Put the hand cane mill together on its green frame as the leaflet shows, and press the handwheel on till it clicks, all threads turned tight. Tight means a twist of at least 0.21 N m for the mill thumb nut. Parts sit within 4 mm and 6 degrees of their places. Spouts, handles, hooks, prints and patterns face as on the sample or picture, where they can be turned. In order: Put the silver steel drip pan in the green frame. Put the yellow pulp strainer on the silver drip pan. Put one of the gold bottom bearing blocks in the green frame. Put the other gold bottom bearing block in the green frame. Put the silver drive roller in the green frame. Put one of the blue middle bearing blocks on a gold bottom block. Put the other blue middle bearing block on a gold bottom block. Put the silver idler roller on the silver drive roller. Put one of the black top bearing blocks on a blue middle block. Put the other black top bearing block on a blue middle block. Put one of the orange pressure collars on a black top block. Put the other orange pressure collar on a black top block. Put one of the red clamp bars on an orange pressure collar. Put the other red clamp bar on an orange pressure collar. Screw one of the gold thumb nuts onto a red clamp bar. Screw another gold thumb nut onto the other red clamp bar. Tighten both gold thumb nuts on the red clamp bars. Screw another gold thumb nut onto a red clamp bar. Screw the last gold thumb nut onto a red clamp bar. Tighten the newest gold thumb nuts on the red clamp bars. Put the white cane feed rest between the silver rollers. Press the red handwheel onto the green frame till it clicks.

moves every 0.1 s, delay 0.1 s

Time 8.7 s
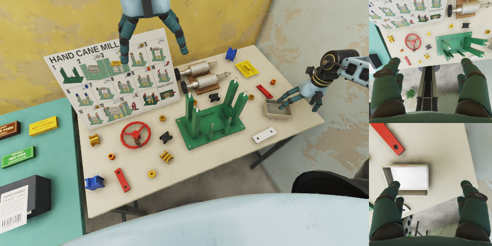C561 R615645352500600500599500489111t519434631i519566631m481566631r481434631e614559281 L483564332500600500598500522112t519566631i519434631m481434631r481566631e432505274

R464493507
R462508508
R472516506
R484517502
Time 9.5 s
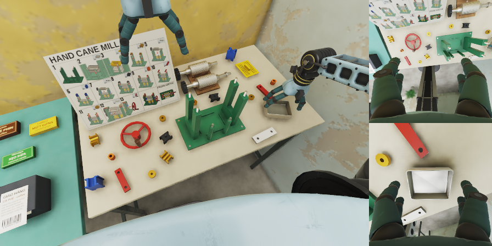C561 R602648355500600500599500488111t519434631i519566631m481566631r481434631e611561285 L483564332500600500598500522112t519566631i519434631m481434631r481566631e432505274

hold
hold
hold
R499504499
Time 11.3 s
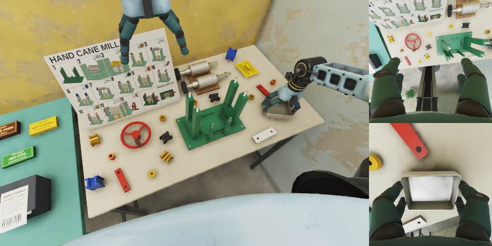C561 R602656355500600500599500487098t519443632i519558632m481558632r481443632e609564288 L483564332500600500598500522112t519566631i519434631m481434631r481566631e432505274

R494450498500499500500
R488434496500498500500
R480425494500496500500
R469423491500494500500
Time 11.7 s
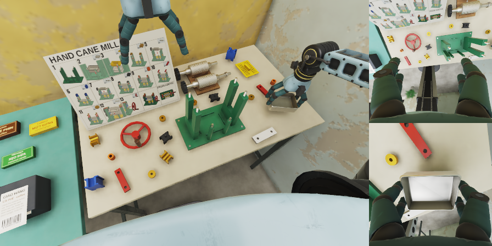C561 R600640355500600500599500489098t519443632i519558632m481558632r481443632e612559284 L483564332500600500598500522112t519566631i519434631m481434631r481566631e432505274

R460425489500492500500
R450430487500491500500
R443435485499490500500
R437441483499489500500e493492514
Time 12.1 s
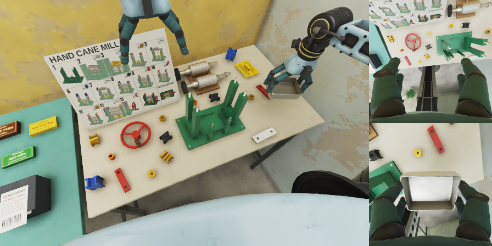C561 R587616352500600501600500497098t519443632i519558632m481558632r481443632e615554280 L483564332500600500598500522112t519566631i519434631m481434631r481566631e432505274

R432447482499487500500e489491520
R428452481499486500500
R426457481499486500500
R423464480499486500500
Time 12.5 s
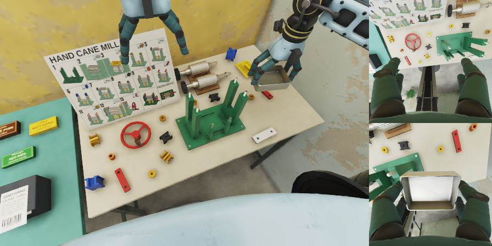C561 R565599347500600501599500511098t519443632i519558632m481558632r481443632e613551285 L483564332500600500598500522112t519566631i519434631m481434631r481566631e432505274

R421473479500485500500
R421492479500485500500
R427512481500486501500
R443533485499489501500
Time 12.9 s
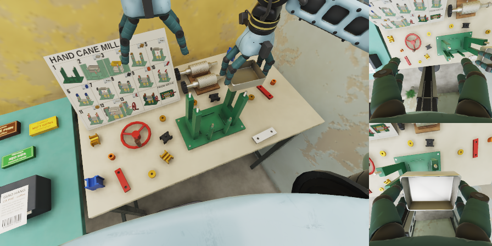C561 R540592341501600501596499527098t519443632i519558632m481558632r481443632e603550297 L483564332500600500598500522112t519566631i519434631m481434631r481566631e432505274

R462546489500493501500
R480545493e489513507
R490535495
R496521497
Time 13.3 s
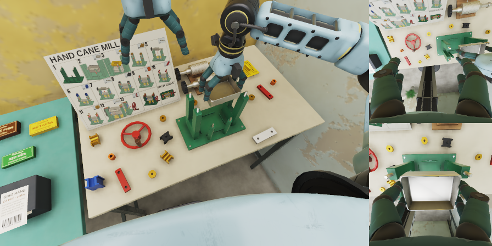C561 R528606338501600500594499535098t519443632i519558632m481558632r481443632e596554303 L483564332500600500598500522112t519566631i519434631m481434631r481566631e433505274

R498511498
R499505498
R499503499
hold
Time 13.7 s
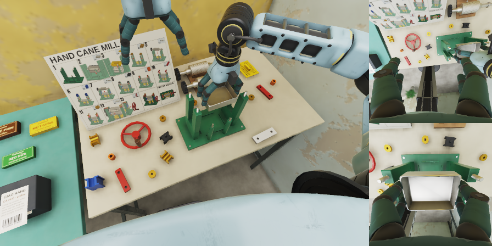C561 R527610338500600500594500535098t519443632i519558632m481558632r481443632e595556304 L483564332500600500598500522112t519566631i519434631m481434631r481566631e433505274

hold
hold
hold
R500505498
R500512498501500500500
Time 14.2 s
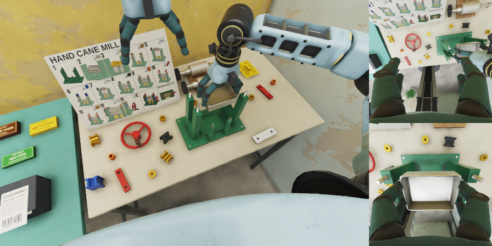C561 R527611338500600500594500535098t519443632i519558632m481558632r481443632e595556303 L483564332500600500598500522112t519566631i519434631m481434631r481566631e433505274

R500525498502500500500
R500536499503500499500
R500546498504500499500
R499551498504499499500
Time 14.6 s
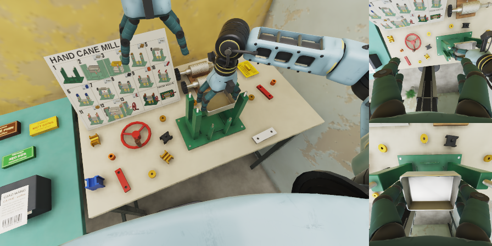C561 R527620338501600502594499535098t519443632i519558632m481558632r481443632e595558303 L483564332500600500598500522112t519566631i519434631m481434631r481566631e433505274

R499552498504499499500
R499553498504500499500
R500551498504500499500
R500548498504500499500
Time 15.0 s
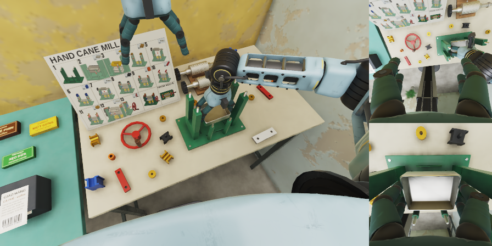C561 R527637338502600506593496535098t519443632i519558632m481558632r481443632e594565303 L483564332500600500598500522112t519566631i519434631m481434631r481566631e433505274

R499539498
R499528498503500499500
R499518497
R499510497
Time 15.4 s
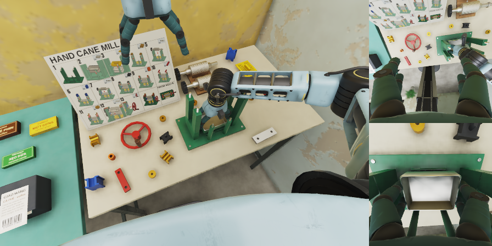C561 R527649338503600509593494535098t519443632i519558632m481558632r481443632e591570303 L483564332500600500598500522112t519566631i519434631m481434631r481566631e433505274

R498504496
R498501495500500501500
R498502496497500502500
R499504498494500502500
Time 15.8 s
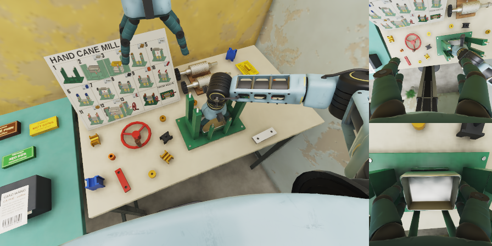C561 R527652337503599510593494535098t519443632i519558632m481558632r481443632e591571303 L483564332500600500598500522112t519566631i519434631m481434631r481566631e433505274

R500505500493500502500
R500505501494500502500
hold
R500502500498500501500
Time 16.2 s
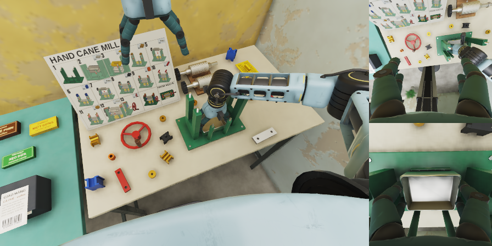C561 R527653338500600502594499535098t519443632i519558632m481558632r481443632e591572303 L483564332500600500598500522112t519566631i519434631m481434631r481566631e433505274

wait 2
R500501499
hold
Rt500512502i500481503m500481503r500518503
Rt500501500i500501500m500501500r500501500
R500500499t500498500i500502500m500502500r500498500
Rt500496500i500504500m500504500r500496500
